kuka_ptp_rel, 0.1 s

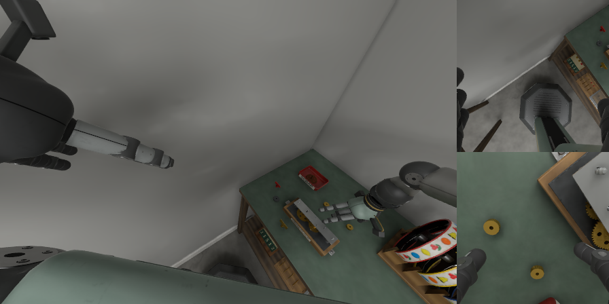R joints 86 75 -109 107 -68 -6 26, 418 -434 108, 0 2 -100, -8 100 2, 88, tips 0 -57 146, 23 102 129, 0 49 147, -23 103 129. L joints 23 132 64 144 -66 67 -82, 243 193 594, 42 0 -91, 0 -100 0, 126, tips 0 76 145, 23 -74 147, 0 -74 147, -23 -74 147. Torso joints 846. Base. Camera 130 11 752, 66 10 -74, 15 -99 0

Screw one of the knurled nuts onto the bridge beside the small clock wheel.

R: PTP_REL {A1 -1.33, A2 0.23, A3 0.00, A4 -2.61, A5 1.37, A6 0.09, A7 2.37}
R: GRIP(70.5)
R: SET_thumb({thumb_x 0.0, thumb_y 2.4, thumb_z -1.0})
R: SET_middle({middle_x 0.0, middle_y -3.0, middle_z 0.0})
